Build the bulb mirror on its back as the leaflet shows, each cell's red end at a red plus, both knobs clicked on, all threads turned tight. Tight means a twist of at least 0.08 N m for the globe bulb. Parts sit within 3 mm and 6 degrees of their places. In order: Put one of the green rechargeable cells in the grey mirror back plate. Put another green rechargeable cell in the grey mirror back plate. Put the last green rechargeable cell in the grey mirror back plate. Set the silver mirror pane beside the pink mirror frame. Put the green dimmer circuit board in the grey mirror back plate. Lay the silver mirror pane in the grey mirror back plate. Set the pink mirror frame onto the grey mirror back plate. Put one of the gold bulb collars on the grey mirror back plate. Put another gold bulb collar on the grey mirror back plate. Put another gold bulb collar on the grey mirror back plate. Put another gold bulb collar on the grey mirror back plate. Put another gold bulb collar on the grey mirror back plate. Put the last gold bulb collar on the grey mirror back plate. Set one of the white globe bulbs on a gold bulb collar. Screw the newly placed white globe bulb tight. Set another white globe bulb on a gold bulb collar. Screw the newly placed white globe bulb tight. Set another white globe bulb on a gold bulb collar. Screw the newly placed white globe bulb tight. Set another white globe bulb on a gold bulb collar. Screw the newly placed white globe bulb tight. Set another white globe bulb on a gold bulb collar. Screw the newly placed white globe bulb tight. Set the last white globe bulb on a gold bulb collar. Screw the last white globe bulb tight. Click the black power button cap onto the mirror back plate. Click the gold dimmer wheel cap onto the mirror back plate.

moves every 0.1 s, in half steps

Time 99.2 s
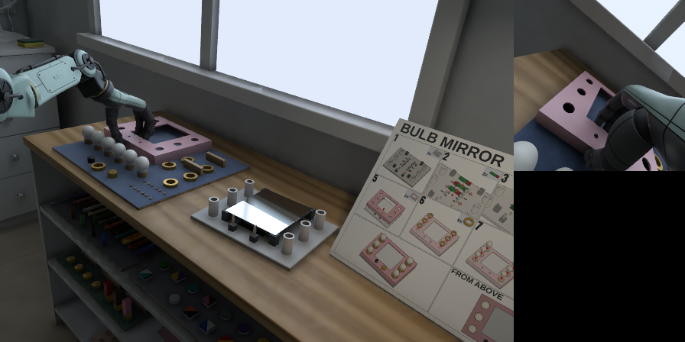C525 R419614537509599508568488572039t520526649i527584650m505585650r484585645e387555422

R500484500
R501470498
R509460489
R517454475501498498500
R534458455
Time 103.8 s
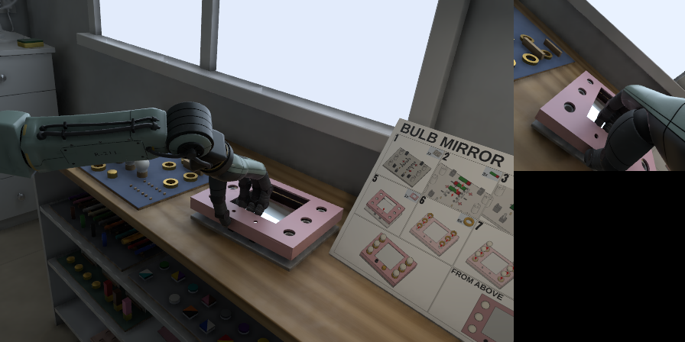C525 R498610436510599508560487579039t520526649i527584650m505585650r484585645e393559393

R501500498
R501500498503498500500
hold
R500500500
R500502500
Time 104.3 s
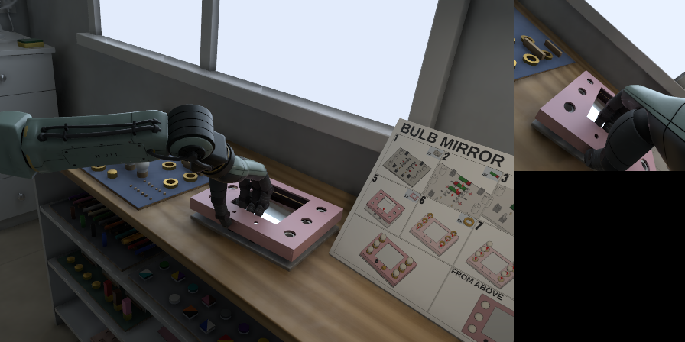C525 R499610436510599509559487579039t520526649i526584650m505585650r484585645e394559393

R500504500
R500506500
R498506499
R498504499
hold
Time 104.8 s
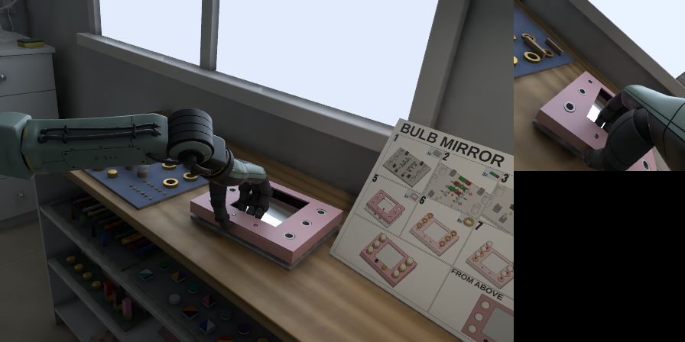C525 R498612436510599509559487580039t520526649i526584650m505585650r484585645e393559393

hold
R500500500497500500500
R502500501495500503500
R502500501495500503500
R500502500495500503500t499522495i500488497m500494498r501497499
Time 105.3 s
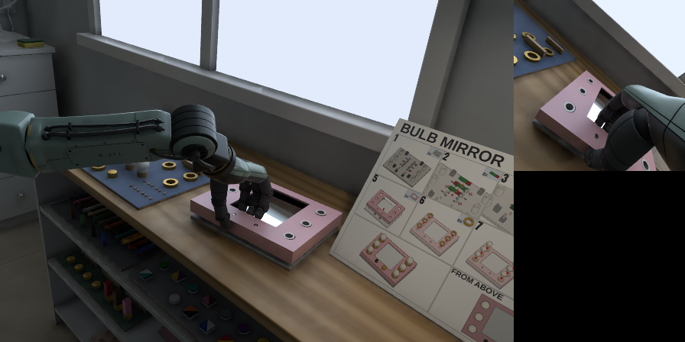C525 R499611436508599506560490580039t520526649i526584650m505585650r484585645e395559393

R500502500t500507499i500496500m500498500r500499500
Rt500499500i500501500m500501500r500501500
hold
Ri500501500r500501500
Rt499500500i500501500m500501500r500501500
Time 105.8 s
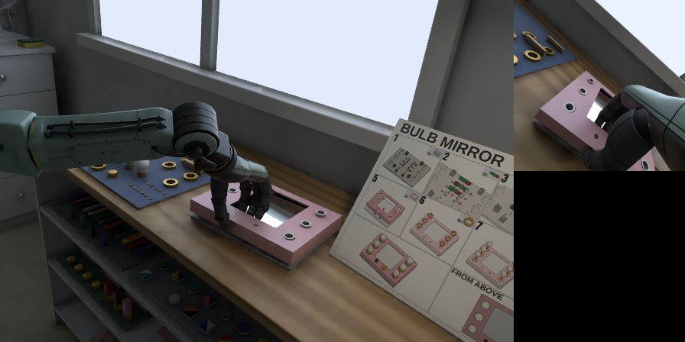C525 R499611436507600505560491580043t520524649i526586650m505586650r484586645e395559393

Rt500498500i500503500m500503500r500503500
Rt500495500i500507500m500506500r500506500
Ri500508501m500505500
Rt500498500i501507501m500502500
Ri501505500
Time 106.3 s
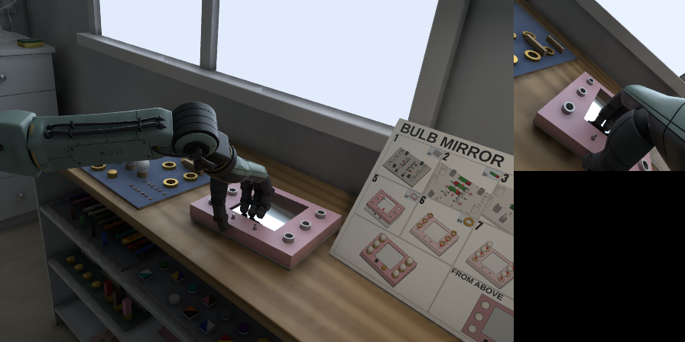C525 R499611435507600505560491580054t520519649i527593650m505592650r484592645e395559393

Rt500501500i501503500
hold
Ri501500500
Ri500499500
R500500500i500498500
R500492500m500501500
R500484500i500498500
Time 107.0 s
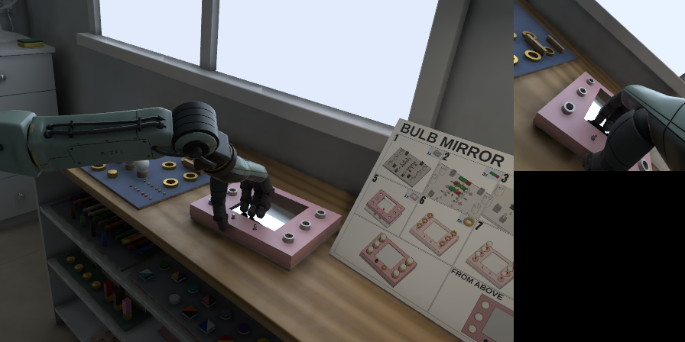C525 R498611435507600505560492580054t520520649i528594650m505592650r484592645e395559393

R500486500i500498500
hold
Rm500499500
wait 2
Rt500497500i499504501m500495498r500499500
Rt499487502i496515502m501479486r500483493
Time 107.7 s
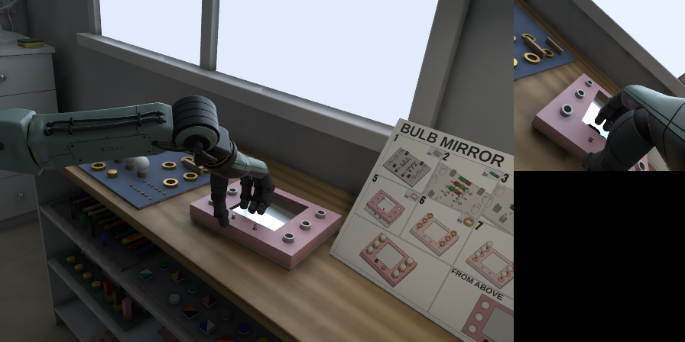C525 R498609435507600505560492580053t520520649i527593650m505590649r484592645e395559393

Rt499475500i494524500m502464463r502461471
Rt500472498i494523498m502468453r503459448
Rt501480497i496518496m502484461r504477450
Rr501493469
Rt500496499i499504499m500498492r499501486
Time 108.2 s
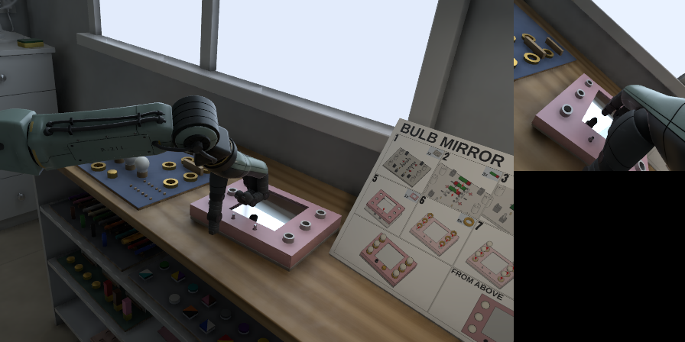C525 R498609435507600505560492580081t520488648i520624648m508552595r487548587e395559393

Rm500500494r500500493
hold
Rr500500498
R499500502t500507501i500498500
R490496512499496502500t500510501i500495501
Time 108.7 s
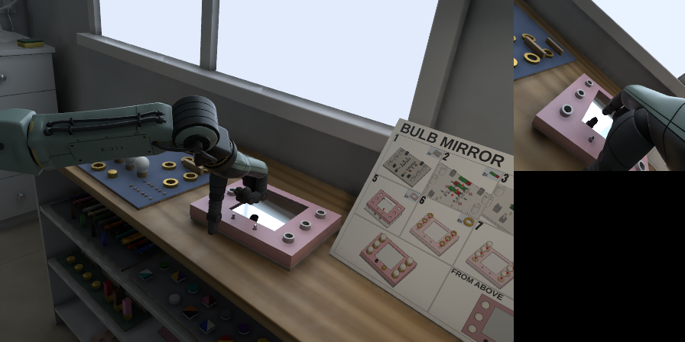C525 R498609436507600505560492580081t520488648i520624649m508552590r486548580e395559393

R480492525499492502500t500512501i500493501
R470490537499488502500t500511500i500491501
R462488547500484503500t500511500i500490500
R455488556500482503500t500511500i500490500
R448492564499480502500t500510496i500490500
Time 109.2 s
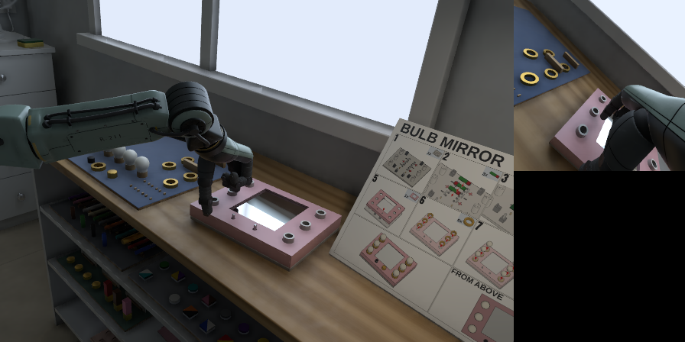C525 R489606447505600505549494587055t520507649i520610650m508552590r486548580e393559394

R443494570499478502500t500510489i499490497
R439498572499476504500t502511483i500489491
R439502572499476504500t501506487i501490485
R442506572500476503500t501504490i502491484
R445512568500478503500t501505495i500500502
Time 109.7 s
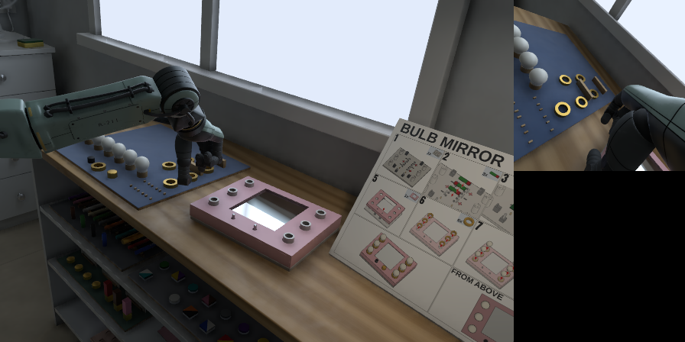C525 R473606467502600503529496596031t521521631i521591635m508552590r486548580e391559396

R450514562500480503500t501510496i499497507m500500497r500500497
R457516553500482503500t500501500i501498496m500501500r501500500
R467516540500486503500t499500502i501495495m500500499r500500499
R482510522t500504501i502492495m500500498r500501498
R495504506500498500500t501513496i502487496m500500496r500500496
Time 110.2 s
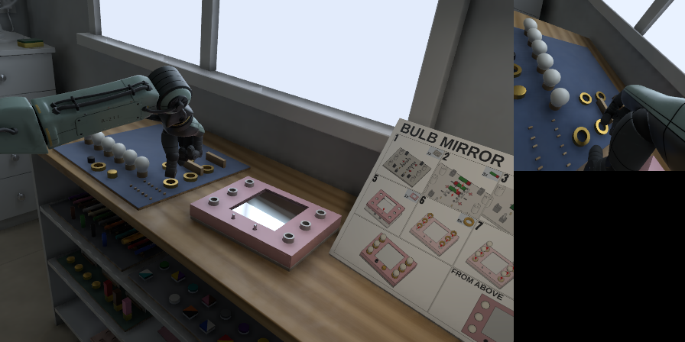C525 R462610479500600502515498599024t522527630i522587635m508553588r487549578e393559398

Rt501513495i502487495m500500496
Rt500498500i500502497m500500503r500499503
Rt500489503i499510500m500499504
Rt500487503i499512500r500500504
Rm500500502
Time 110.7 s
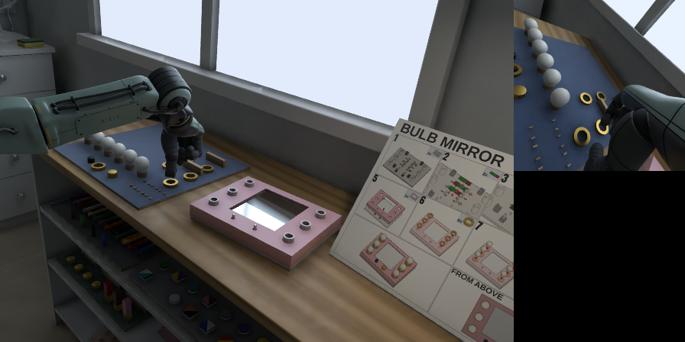C525 R462610479500600502514498599022t522527629i522586631m508552589r487548579e393559398

R496504502
R485518509
R478534511
R484546507
R492546504
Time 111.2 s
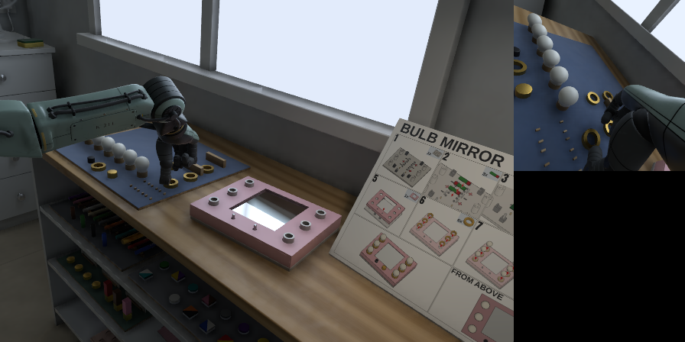C525 R459617481500600502515498599027t522524629i522589630m508552590r487548580e391559397

R497536500
R500522500
R500510500
hold
Rt499500500
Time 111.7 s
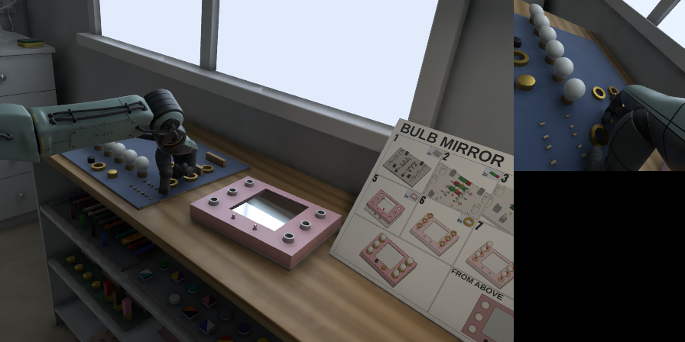C525 R459622481500600501515499599027t522524629i522589630m508552590r487548580e391559398

Rt500501500i500499500
Rt500505500i500496500
Ri500495500
Rt500505500i500495500
Ri501495500
Ri501495500
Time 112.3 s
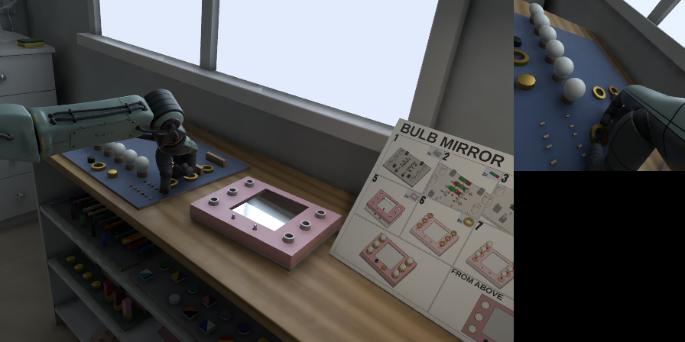C525 R459622481500600501515499599020t522529628i523582630m508552590r487548580e391559398

Rt500503500i500495500
Rt500503500i500498500
Rt500501500m500500499
Rt501503499i501496499m500500497r500500497
Rt501506498i501493497m500499496r500500496
Rm500500496
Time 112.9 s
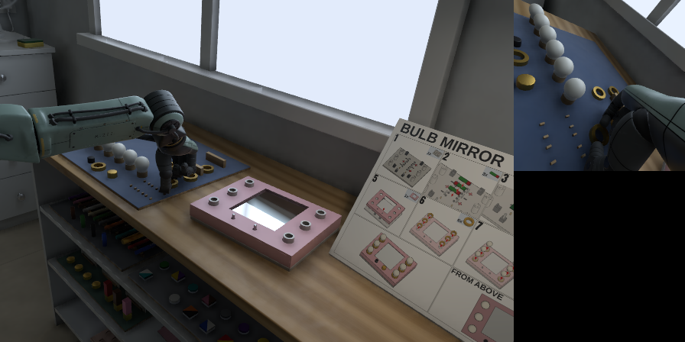C525 R459622481500600502515498599015t523531628i523579630m508552587r487548577e391559397

Rt500507498i501491497m500500496r500500496
Rm500500496
Rm500500496r500500497
Rm500500496r500501497
R498494499
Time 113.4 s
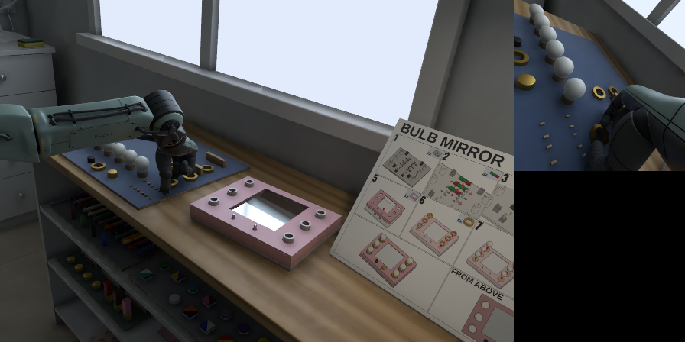C525 R459622481500600502515498599015t523532628i523579630m508552581r487549572e391559397

R500484500m500500496r500501497
R507472501502498501500
R517464498m500501498r500501497
R538464495500496500500
R558468493500492500500m500502499r500501498
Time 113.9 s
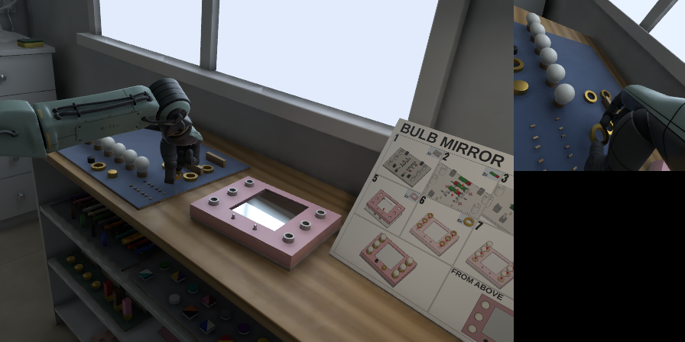C525 R463615481500600503513497599015t523532629i523579631m508553577r487550568e394559399

R574472491500492500500
R584474488500492500500
R590476488499490502500
R593478487497490500500
R591482486498490499500
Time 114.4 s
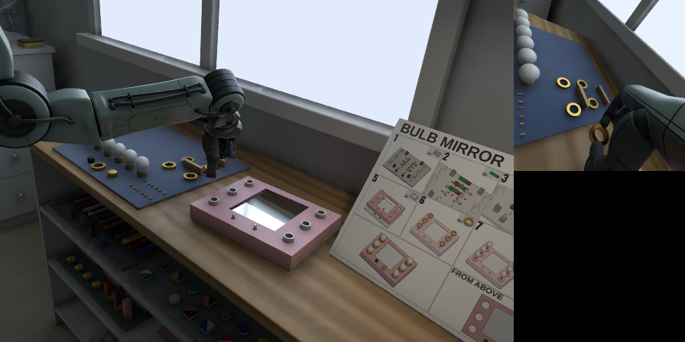C525 R486608477499600502503498600016t523532629i523579631m508554576r487551567e414553407

R587488488500492500500
R578494489500492500500
R567500490500494497500
R541514494500496497500
R514526499
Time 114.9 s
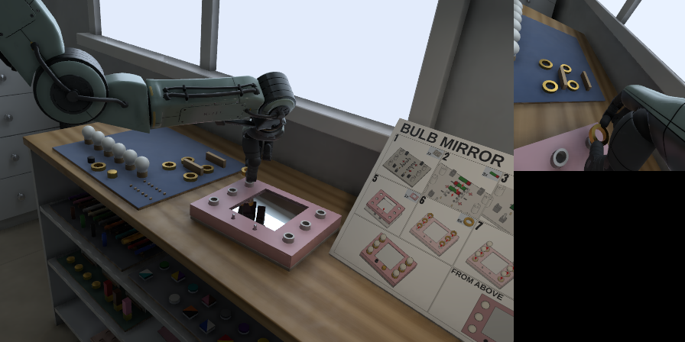C525 R506608475499600502496497600016t523532629i523579631m508554576r487551567e433545411

R502522501
hold
R500500500
hold
hold
R500502500
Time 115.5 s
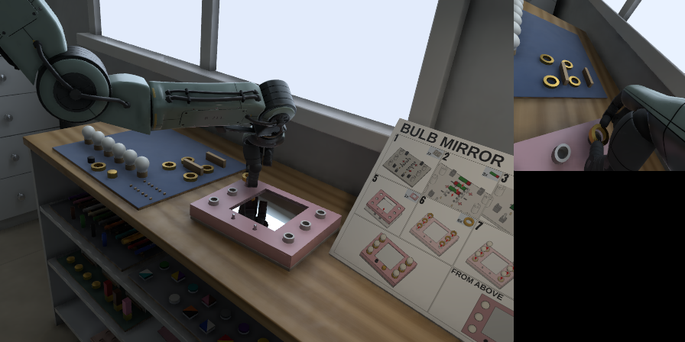C525 R506611475500600502496498600016t523532629i523579631m508554576r487551567e433544411

R500504500499500502500
R498506499
R497506500
R499506502
R502504504
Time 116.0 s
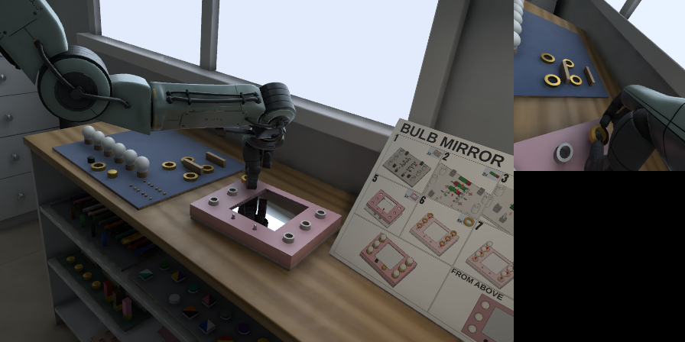C525 R506612475499600502496498600016t523532629i523579631m508554576r487551567e434544412

R505502504
R506502499
R505502497
R502502494
R498500496
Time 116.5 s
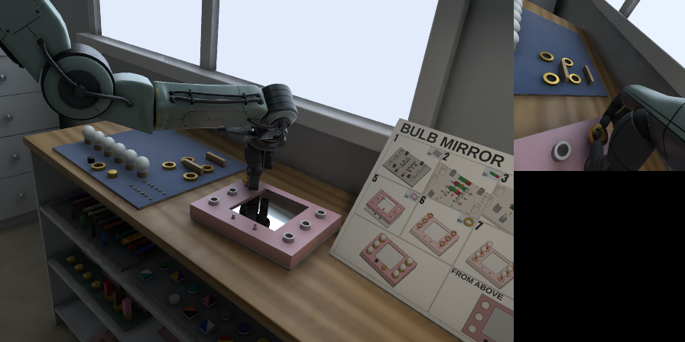C525 R507613475499600502496498600016t523532629i523579631m508554576r487551567e435543412

R495500496
R494500498
R494502501
R496502502
R500504503
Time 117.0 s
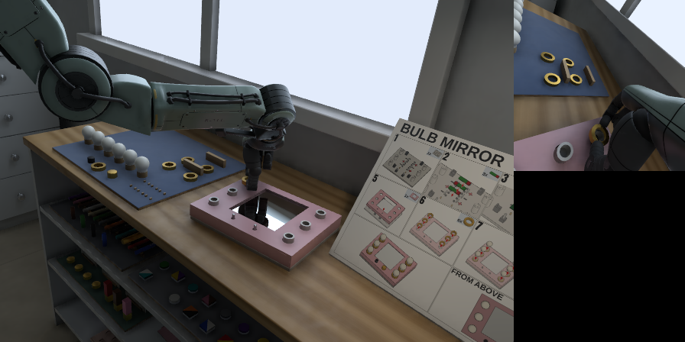C525 R506613475499600502496498600016t522532629i523580631m508554576r487551567e434544412

R502504501
R503504500
R501506498
Rt499506498i502490496r499501500
R500502500
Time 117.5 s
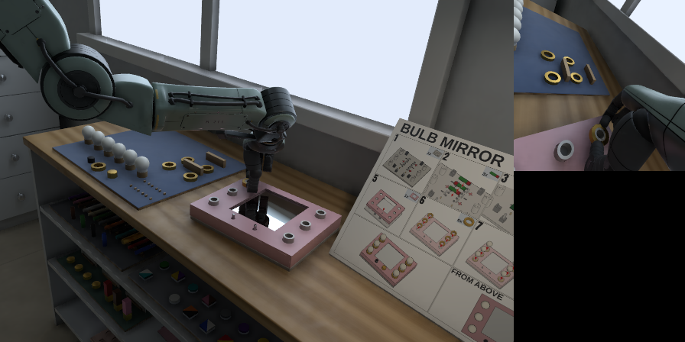C525 R506614475499600502496498600016t522532629i523579631m508554576r487551567e434543412

R500502500
hold
hold
Rt500503499i501494498
Rt500501500i500499500
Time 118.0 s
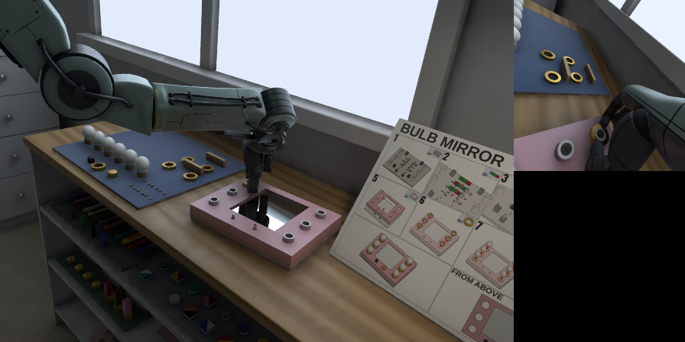C525 R506615475499600502496498600016t522532629i523580631m508554576r486552567e434543412

Rt500499500i500501500
hold
Rt500499500i500501500
Rt500498500
Rt500495500i499504500
Rt500492501i499508499m500499505r500498505
Rt500495500i499508499m500498509r501497508
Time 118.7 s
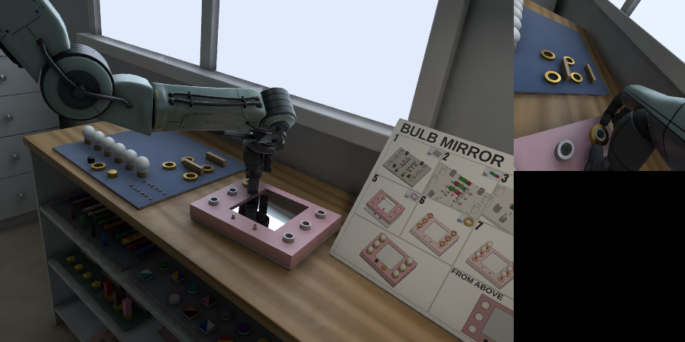C525 R506615475499600502496498600024t522526629i523585631m508554577r486551568e434543412

Rt500499499i499504499m500498509r501498509
R500494500t500500499m500500507r500499507
R497478500i500499500m500500505r500500504
R487470507500498500500r500500502
R464478522500496500500m500500502r500500501
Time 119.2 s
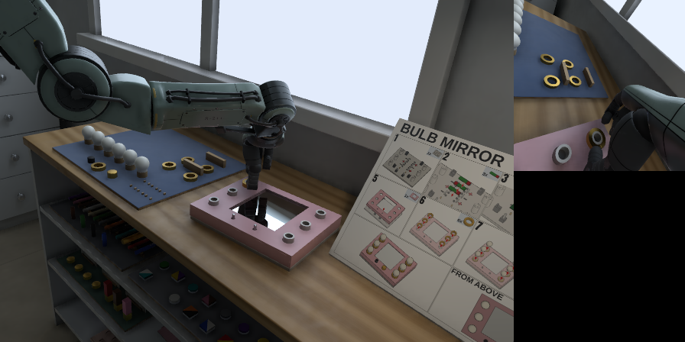C525 R505611475499600502496498600027t522524629i522589630m508552589r486549579e433544412

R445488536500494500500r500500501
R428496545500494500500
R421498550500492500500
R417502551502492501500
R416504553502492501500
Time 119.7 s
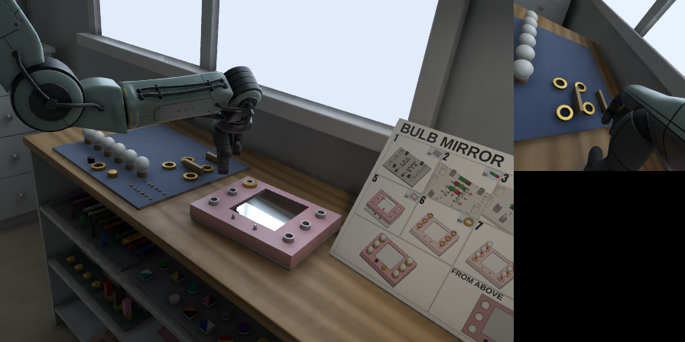C525 R485609488500600502489498599027t522524629i522589630m508552589r486549580e420550413

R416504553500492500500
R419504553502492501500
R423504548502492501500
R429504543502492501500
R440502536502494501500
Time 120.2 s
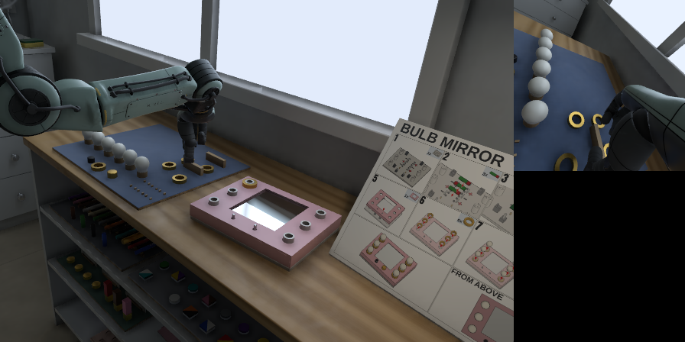C525 R463610502500600502482498598027t522524629i522589630m508552589r486549580e410553415

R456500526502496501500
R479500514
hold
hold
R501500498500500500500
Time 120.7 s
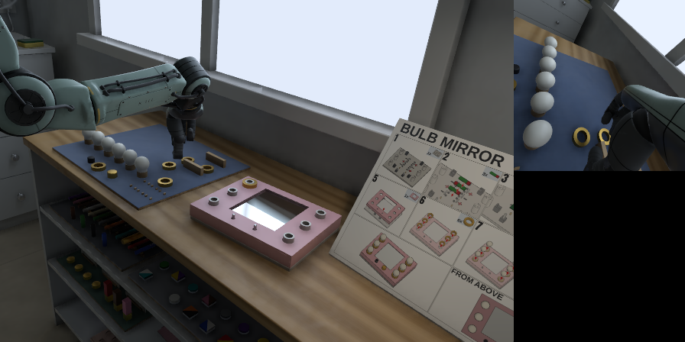C525 R457610505499600502480498598027t522524629i522589630m508552589r486549580e408554415

hold
R494506501
R482520503
R476534504
R483544502
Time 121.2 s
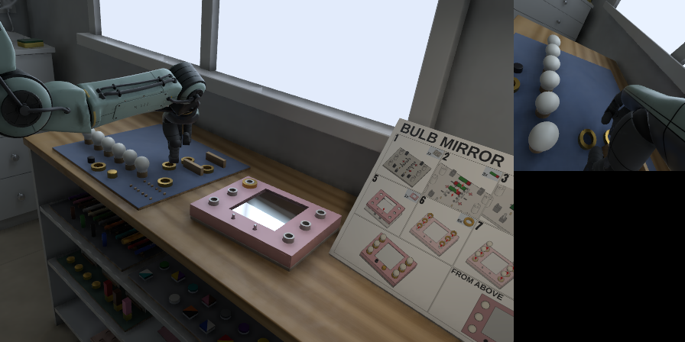C525 R454615506499600502480498598027t522524629i522589630m508552589r486549580e406554414

R492544501
R497536500
R500524500
hold
hold
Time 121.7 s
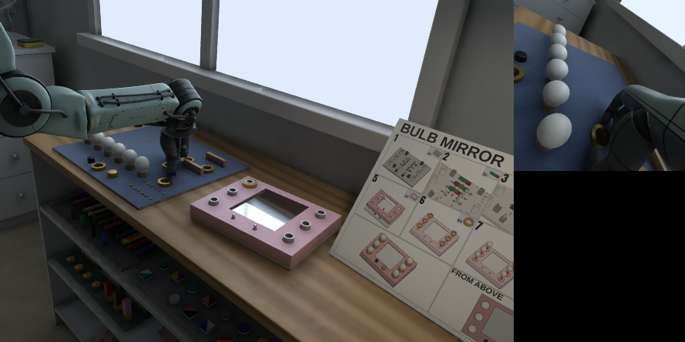C525 R453622506499600502480498598027t522524628i522588630m508552589r486549580e406554415

Rt500503500i500498500
Rt500505500i500495500
hold
Rt500504500i500495500
Ri500496500
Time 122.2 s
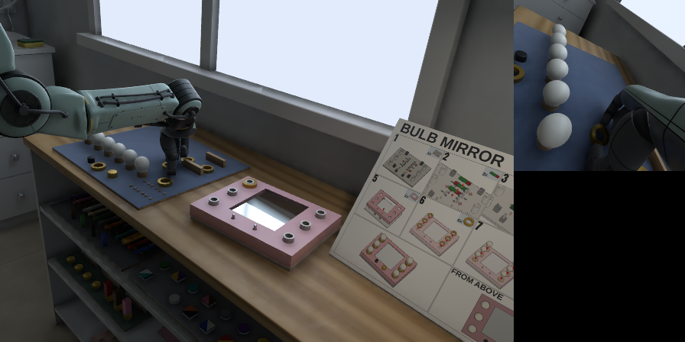C525 R453622506499600502480498598020t522528628i523583630m508552589r486549580e406554415

Rt500502500i500496500
Rt500503500i500496500
Ri500496500
Rt500504500i500499500
Rt500501499i500498499
Rt501504498i501495498m500500497r500500497
Rt501506498i501492497m500500496
R500502500i501493498r500500496
Rt500507499i501492498m500500496r500500497
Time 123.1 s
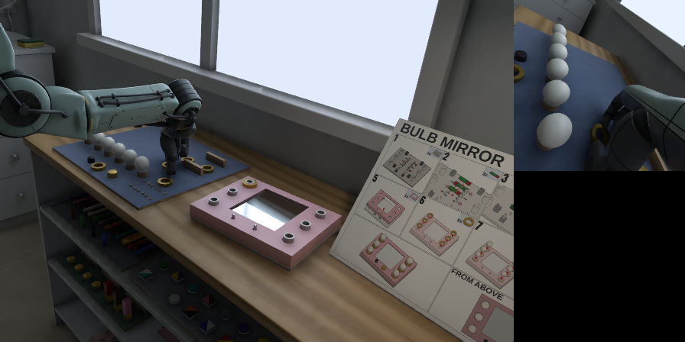C525 R453623506499600502480498598015t522532628i523579630m508552586r486549576e406554415

Rm500500496r500500497
Rm500500496r500500497
Rt501507498m500500496r500501497
R500500500
R500490500m500500496r500501497
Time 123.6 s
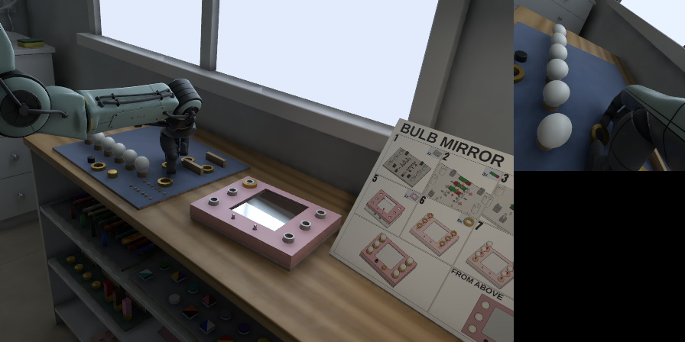C525 R453622506499600502480498598015t522532629i523579630m508553580r486550572e406554415

R503478497
R510468490m500501497r500501497
R520464478500502500500
R536468462500504500500
R550474451500506500500t500507497r500501499
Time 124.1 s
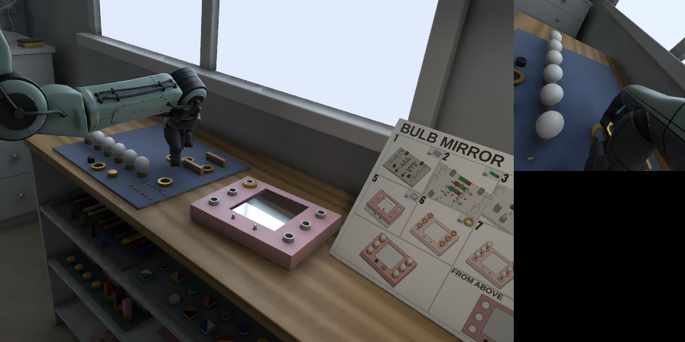C525 R458614501500600503481497598015t523532629i523579630m508554576r486551568e406555412

R561476441499508502500
R566478435499508502500
R568480434498506499500
R570482433498506499500
R568484432497508500500
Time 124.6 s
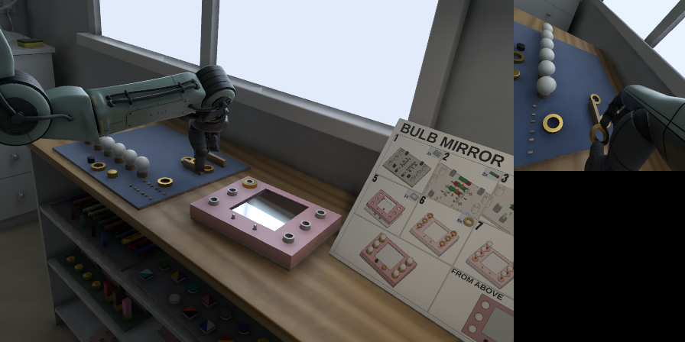C525 R476608483500600503488497599015t522532629i523579631m508554576r486552567e411554408

R568488432497508500500
R567490436500506500500
R562494439500506500500
R554500446498506499500
R541508459498504499500
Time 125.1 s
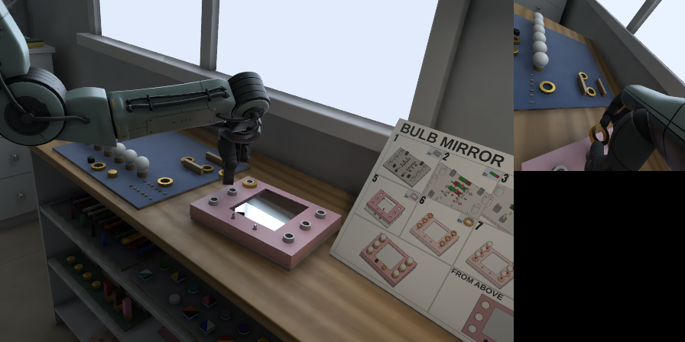C525 R494606465500600503495497600015t522532629i523579631m508554576r486552567e420552404

R520522478497502500500
R508526493
R500516500
R500504500
hold
